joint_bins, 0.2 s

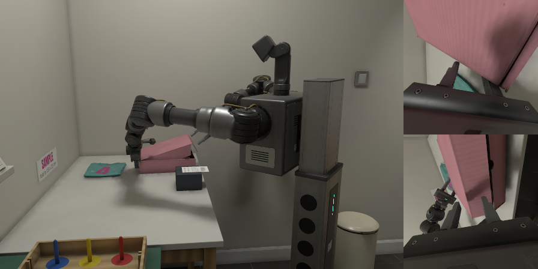R joints 108 39 -113 128 -30 -29 31, 540 -90 152, 55 56 -62, -43 -44 -79, 45. L joints 98 20 -123 68 -25 11 15, 752 127 46, 44 -43 -79, -56 55 -62, 50. Torso joints 596. Base. Camera -487 1250 534, 58 -79 -21, -80 -59 0

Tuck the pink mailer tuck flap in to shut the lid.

139 110 123 113 113 150 146 104 127 128 128 127 128 128 128 115 129 128 128 128
